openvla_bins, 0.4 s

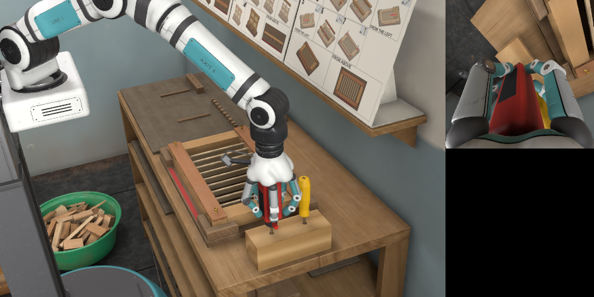R 110 134 1226, 8 86 51, 94 -24 26, 46, tips 0 -31 147, 27 -9 147, 18 25 146, -18 25 147, -28 -9 147. Base. Camera 882, -8 -86 -50

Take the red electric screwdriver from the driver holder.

128 128 128 128 128 128 39 128 154 113 97 138 105 110 103 106 149 100 105 157 138 106 128 128 128
